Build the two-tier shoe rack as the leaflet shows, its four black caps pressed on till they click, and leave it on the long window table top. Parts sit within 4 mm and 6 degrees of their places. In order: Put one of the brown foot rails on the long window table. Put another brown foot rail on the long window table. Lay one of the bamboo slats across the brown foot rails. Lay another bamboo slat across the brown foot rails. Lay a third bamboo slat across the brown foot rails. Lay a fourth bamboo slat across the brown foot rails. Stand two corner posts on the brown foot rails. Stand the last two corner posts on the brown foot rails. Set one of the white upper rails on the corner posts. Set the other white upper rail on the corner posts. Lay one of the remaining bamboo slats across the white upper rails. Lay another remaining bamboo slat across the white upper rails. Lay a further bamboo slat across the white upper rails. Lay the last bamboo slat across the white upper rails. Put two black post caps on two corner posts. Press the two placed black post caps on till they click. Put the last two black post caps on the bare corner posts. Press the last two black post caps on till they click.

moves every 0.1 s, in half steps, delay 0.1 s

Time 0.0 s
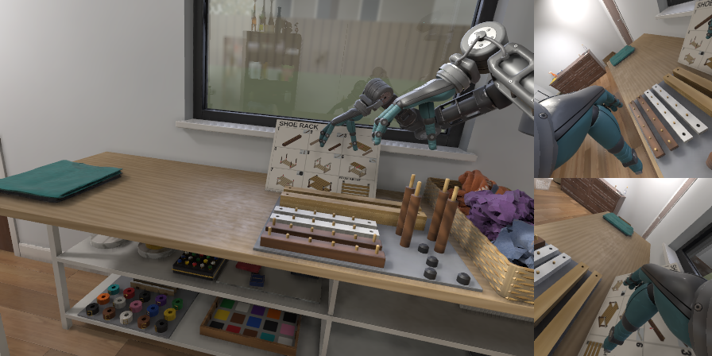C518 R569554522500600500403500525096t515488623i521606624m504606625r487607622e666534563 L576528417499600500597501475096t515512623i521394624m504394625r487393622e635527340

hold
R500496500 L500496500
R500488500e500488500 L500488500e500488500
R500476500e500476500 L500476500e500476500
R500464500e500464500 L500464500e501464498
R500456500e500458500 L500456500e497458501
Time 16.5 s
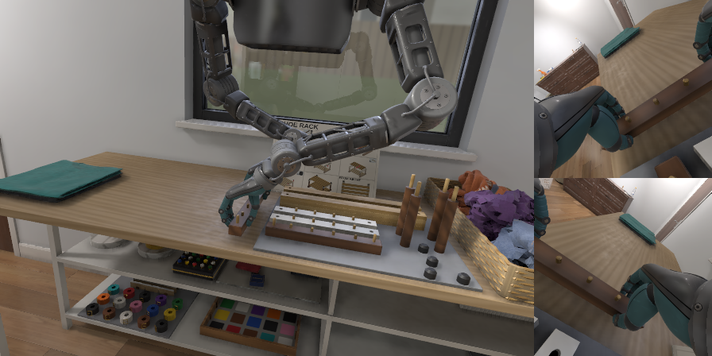C518 R499595492498600500403498523031t515523624i521569625m504569625r488569622e461514540 L487595441499600501597501477031t515476624i520430625m504430625r487430621e592509432

hold
L500500500
Lt501478494 B500495500
B500487500
B501476501
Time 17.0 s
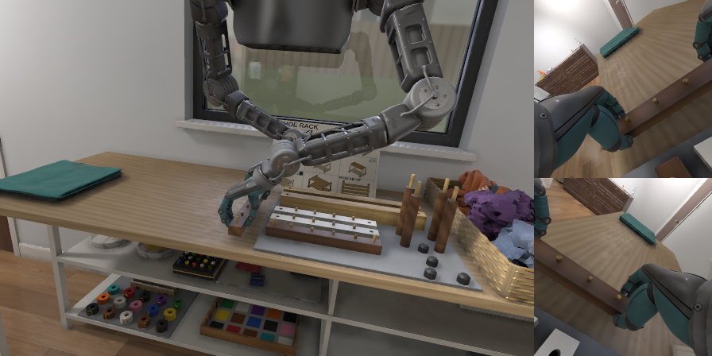C518 R499595493499600500403499523031t515523624i521569625m504569625r488569622e460514540 L487595442499600501597501476031t515476624i520430625m504430625r487430621e592509432

B501466501
B500457501
B500449501
B501442502
R496498498 B501436502
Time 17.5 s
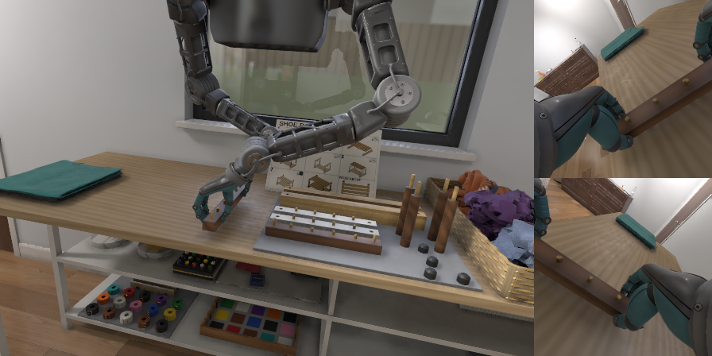C518 R479595498498600501403498523031t515523624i521569625m504569625r488569622e443514544 L467595447499600501597501477031t514476624i520430625m504430625r487430621e575509437

B501432502
B501429502
B501427503
B500427503
B500428502
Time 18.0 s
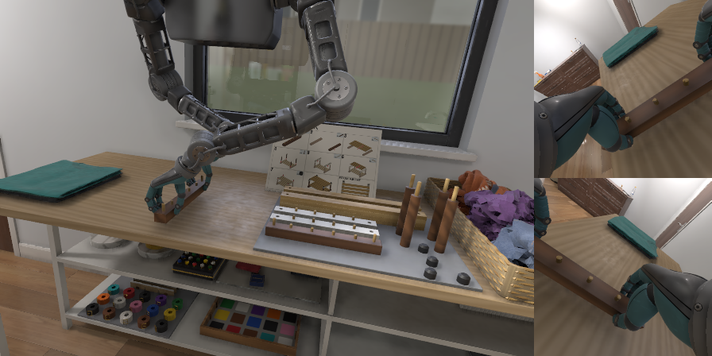C518 R444595506498600501402498522031t515523624i521569625m504569625r488569622e408514552 L432595455499600501598501478031t514476624i520430625m504430625r487430621e541509446

B500431502
B501435502
B500440502
B500447501
B500455501
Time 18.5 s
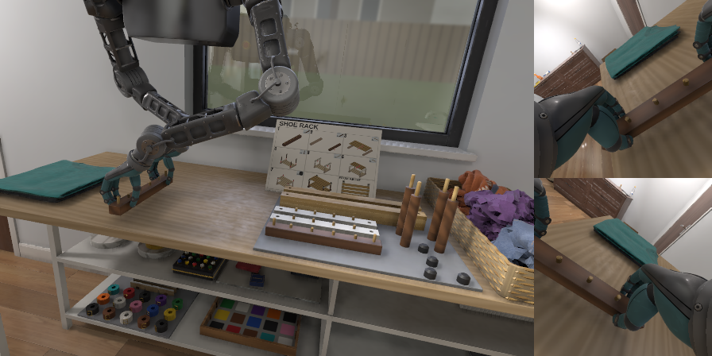C518 R411595514498600500402498521031t515523624i521569625m504569625r488569622e374514560 L400595462499600501598501479031t514476624i520430625m504430625r487430621e508509454

B500464501
B500473501
B500483501
B500492501
hold
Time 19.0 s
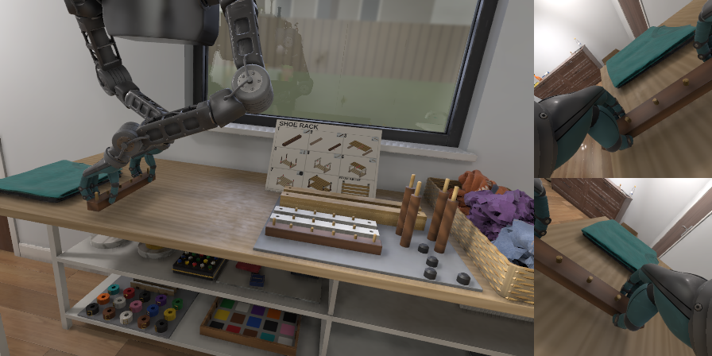C518 R396595517498600500402498521031t515523624i521569625m504569625r488569622e357514564 L385595466499600501598501479031t515476624i520430625m504430625r487430621e491509459

hold
hold
hold
hold
hold
R504516505500502500500 L500516504500502500500
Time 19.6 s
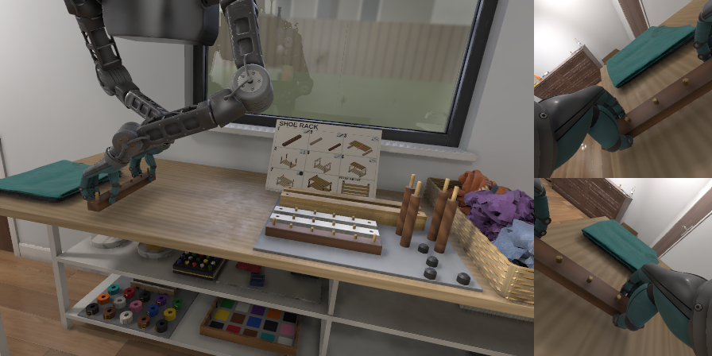C518 R396595517498600500402498521031t515523624i521569625m504569625r488569622e357514564 L386595466499600501598501479031t515476624i520430625m504430625r487430621e491509459

R508534507499506497500 L498534508499506497500
R508540507 L498540508
R504532502 L498532504
R502520501500502500500 L501518503
L500506500
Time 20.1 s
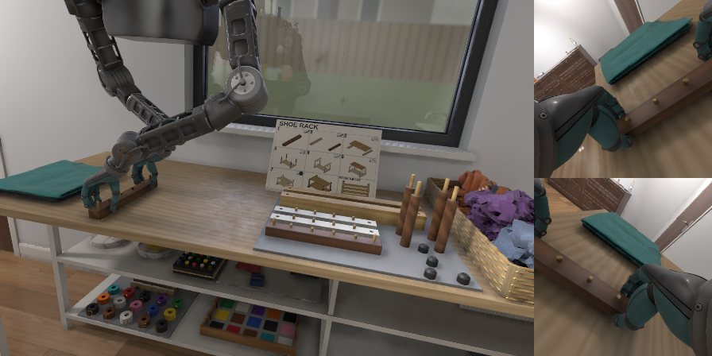C518 R398603518499600500403499523031t515523624i521569625m504569625r488569622e359515562 L385602467500600501597500476031t515476624i520430625m504430625r487430621e487511459

hold
Rt503521495i499490498m501495499r500494498
R500498500
hold
R500500500
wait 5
Rt503520495r500495498 Lt501479494m500506498
Rt501510498i500495499m500498499r500498499 L500502500500502500500t500490498i500506499m500503499r500501500
Rt500499500i500501500m500501500r500501500 Lt500501500i500499500m500499500r500499500
Rt500498500i500502500m500502500r500502500 Lt500502500i500498500m500498500r500497500
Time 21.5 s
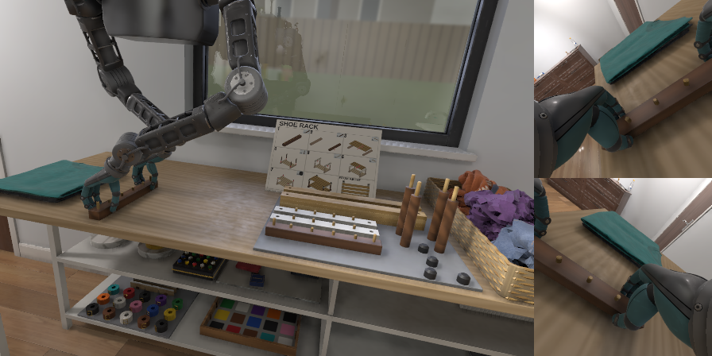C518 R398603518500600500403500523031t515523624i521569625m505569625r487569622e360515562 L385602467500600501597500476031t515476624i520430625m504430625r487430621e487511459

Rt500496500i500504500m500504500r500504500 Lt500504500i500496500m500496500r500495500
Rt500494500i500507500m500506500r500509500 Lt500507500i500493500m500493500r500494500
Rt500496500m500506500r500507500 Lt500506500m500495500
Lt500503500i500497500
Rm499501500
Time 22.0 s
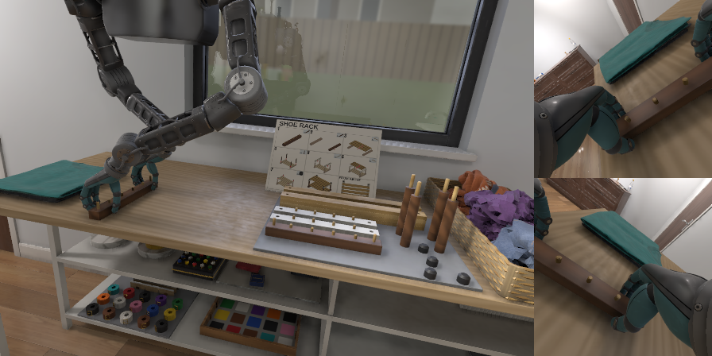C518 R398603518500600500403500524044t515516624i521576625m505576625r487577622e360515562 L385603467500600501597500475045t515483624i521423625m504423625r487423621e486511459

R500484500500498500500 L500482500
R501462498500496500500 L500456500
R504456493500488500500 L515440494500492500500
R506468485500474500500 L533438486500482500500
R507482479500464500500 L557454479499472497500
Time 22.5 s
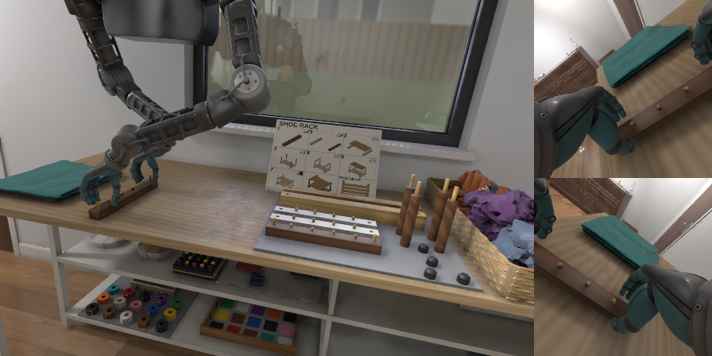C518 R398597517500600500402500520046t515516624i521577625m504577625r487578622e358514564 L386595467500600501597500477046t514484624i521422625m504423625r487423621e491509459

R509488475500462500500 L571478475498466499500
R507490474498462499500 L578496474500462500500
R506492472498462499500e471512477 L581502476500460500500
R506492469500462500500 L580502475500460500500
R507492467500462500500 L580504480498460499500
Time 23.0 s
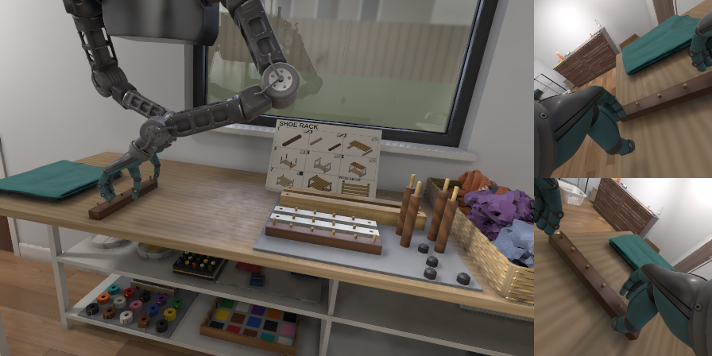C518 R400593510500600499401500484046t515516624i521577625m504577625r487578622e351517559 L406589460500600500599500511046t514484624i521422625m504423625r487423621e514505472

R509492466501460498500 L580502480498460499500
R509496464498460499500 L579502484500460500500
R510498457498462499500 L577502485500460500500
R512500457500462500500 L575502489498460499500
R512500457500462500500 L576504491498460499500
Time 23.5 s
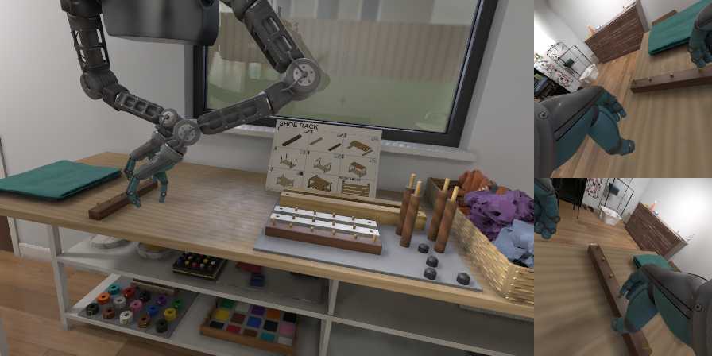C518 R402592502500600499411500454046t515516624i521577625m504577625r487578622e346519554 L424590456500600500591500541046t514484624i521422625m504423625r487423621e525501485

R512498454500462500500e476508461 L572502494498460499500
R515498451499462497500e476508457 L574504495499460497500
R517498448499462497500 L570502497500460500500
R517500448500460500500 L569502499500460500500
R520498447500460500500 L567502503498460499500
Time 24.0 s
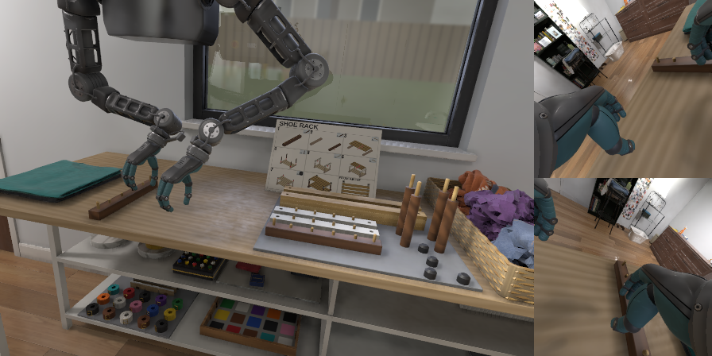C518 R406591490501600500431501427046t515516624i521577625m504577625r487578622e341521544 L443590454501600500571500571046t514484624i521422625m504423625r487423621e532495502

R521500445498462499500 L563502502499460497500e504486564
R524498445499462497500 L562502504499460497500e500486562
R525498443501462498500 L558502502498460499500e494488561
R525498446500464500500 L554502505498462499500e489490562
R522500455498470499500 L545502506500468500500
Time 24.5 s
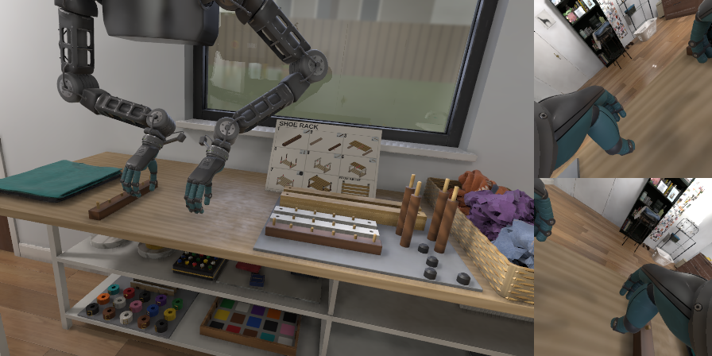C518 R412591476502600500460501408046t515516624i521577625m504577625r487578622e338522533 L460590455501600500542500591046t514484624i521422625m504423625r487423621e533491518

R518500467498480499500 L532502504500476500500
R509498480500488500500 L518500501500486500500
L508500502
hold
hold
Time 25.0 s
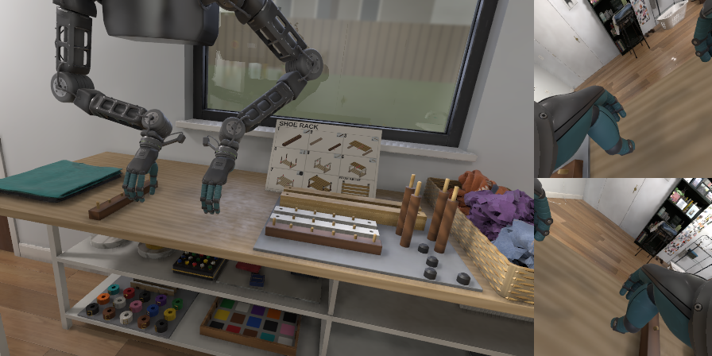C518 R415591468501600500477500403046t515516624i521577625m504577625r487578622e337522527 L467591456501600500524500597046t514484624i521422625m504423625r487423621e531490526

hold
hold
hold
L499502502
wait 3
B500501500
B500505500
